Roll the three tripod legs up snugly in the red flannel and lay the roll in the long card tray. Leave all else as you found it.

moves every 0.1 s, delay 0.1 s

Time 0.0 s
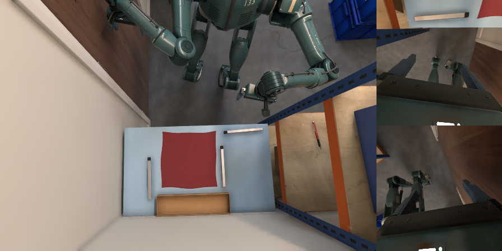C581 R435717391500600500402500519110e494689352 L570721314499600500402499518110e633698337

hold
R500498500 L500498500
R500493500e500493500 L500493500e500493500
R500486500e500486500 L500486500e500486500
R500480500e500480500 L500480500e500480500
R500475500e500477500 L500475500e499477500
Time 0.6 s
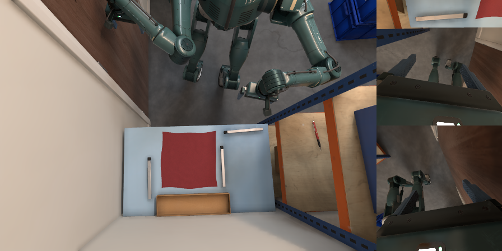C581 R435712391500600500402500519110e494684352 L570715314499600500402499518110e633693337

R500474500e499475500 L500474500e499476499
R500478500e500479500 L500478500e500479500
R500479500e500479500 L500479500e500479500
R500479500e500478500 L500479500e500479500
R500480500e500479500 L500479500e500479500
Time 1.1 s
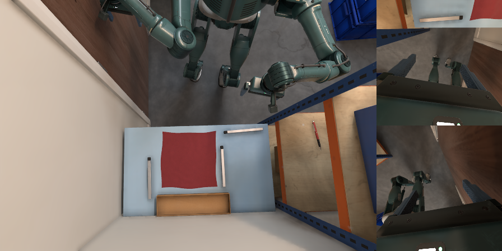C581 R435700391500600500402500519110e494674352 L570703314499600500402499518110e632683337

R500479500e500479500 L500479500e500478500
R500478500e500478500 L500478500e500478500
R500478500e500478500 L500479500e500479500
R500479500e500479500 L500480500e500479500
R500480500e500480500 L500480500e500479500
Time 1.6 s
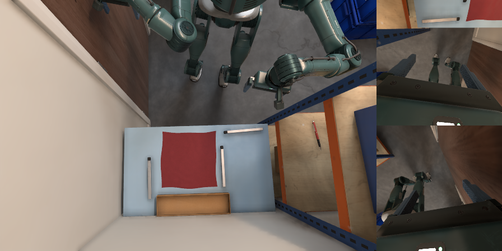C581 R435689391500600500402500519110e494662352 L570692314499600500402499518110e632671337

R500483500e500482500 L500482500e500480500
R500488500e501486500 L500487500e501485501
Le502492501
R500499500
hold
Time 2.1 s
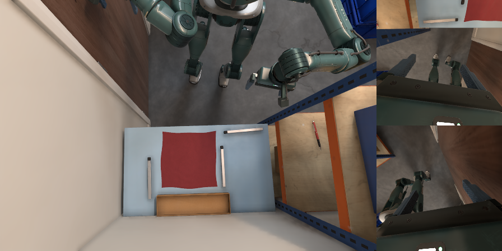C581 R435683391500600500402500519110e494655352 L570686314499600500402499518110e633663337

hold
hold
hold
L499501500
L496505499499502500500
L493510498497503501500e494512499
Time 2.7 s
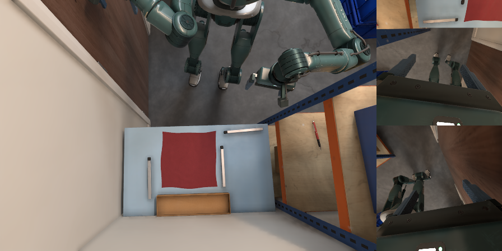C581 R435682391500600500402500519110e494655352 L569686314499600500402499519110e633663337

L489514497496504502500e492518499
L485519497495506502500e489521499
L481522497494507503500e487525500
L477525498493508504500e487533503
L475527498492508505500e483536505
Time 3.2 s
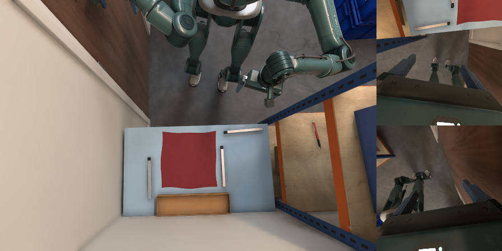C581 R435682391500600500402500519110e494655352 L562696312495600492404498529110e628672336

L473528499491508506500e483540509
L472528501490508507500e483543513
L472526502490507508500e482546518
L474524503490505508500e481547523
L478523503490503508500e482547528
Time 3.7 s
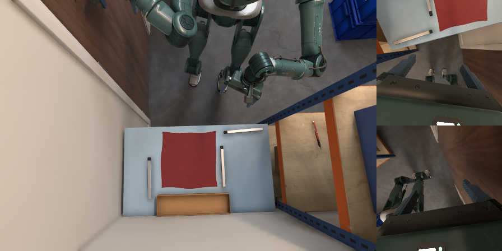C581 R435682391500600500402500519110e494655352 L547710312482595476410493542110e619694342

L482521503489501508500e483546534
L488518503490498508500e483543538
L494516502490496506500e484539541
L501516502491494504500e485535544
L507516502492492503500e486530545
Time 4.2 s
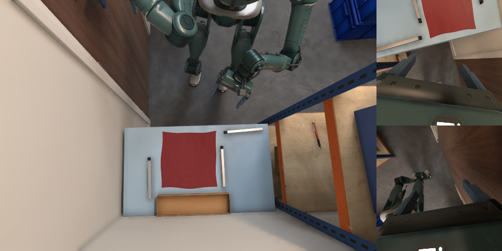C581 R435682391500600500402500519110e494655352 L541721313472587459410490542110e610717360

L513516502494491501500e487525544
L517515503495491499500e488520542
L520514503496491498500e489516540
L521513504496491497500e491512536
L520512505497492496500e492509531
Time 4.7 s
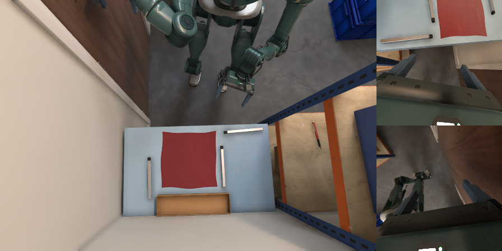C581 R435682391500600500402500519110e494655352 L549730315479582447404494528110e603730383

L518510504499493496500e494506525
L514507504499495497500e495503518
L509505503500497498500e497502512
L504503502500498499500
hold
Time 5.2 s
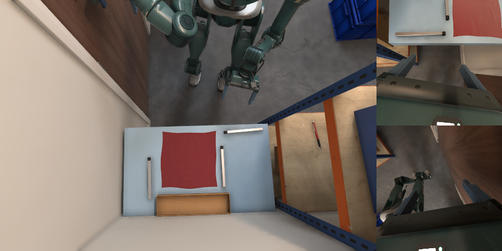C581 R435682391500600500402500519110e494655352 L557734317489582444402500520110e600733395

hold
hold
B500500505
B500500518
B500500536
B500500551
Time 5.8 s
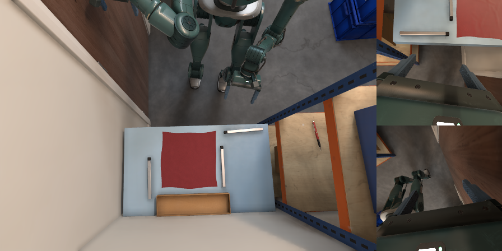C581 R437682386500600500401500514110e499655349 L563734318492582443401500514110e601733398

B500500559
B500500559
B500500551
B500500535
B500500516
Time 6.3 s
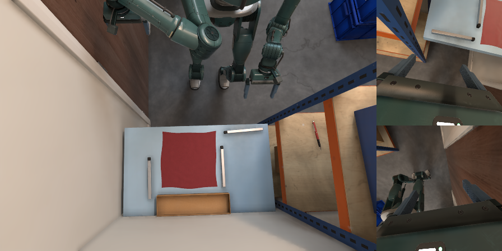C581 R448682366499600500400499495110e513655342 L583734322503582443400500496110e606733408

hold
hold
hold
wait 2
R499500500
R498500502501501501500
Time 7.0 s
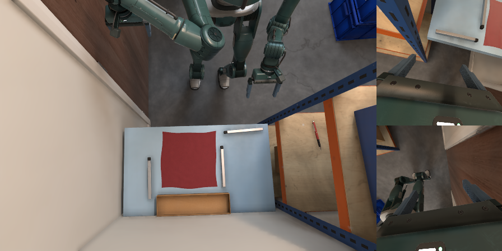C581 R449682365500600500400500494110e515654341 L584734323504582443400500494110e607733409

R495500504502503503500
R493499506503505504500e496510499
R490498507504506506500e493516498
R488498509505507507500e490520498
R486496511505508509500e490522498
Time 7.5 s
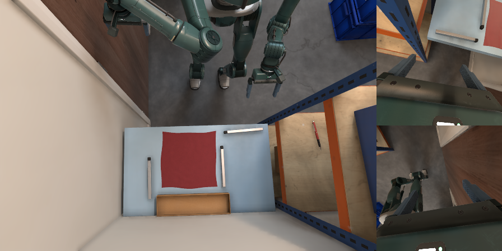C581 R445682367494600504400494500110e514658341 L584734323504582443400500494110e607733410

R484494512506509511500e489524499
R482493514507510513500e488527500
R481491515508510515500e485531502
R481488515509511517500e485534504
R482485515510511519500e483536507
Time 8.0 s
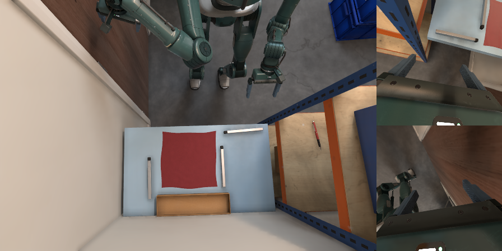C581 R436678375472594521407468516110e505675341 L584734323503582443400500494110e607733409

R483482514510510521500e481539510
R485478512510509523500e479541514
R487476509511508525500e477542518
R490474505512507526500e477542522
R493472500512505528500e476541526
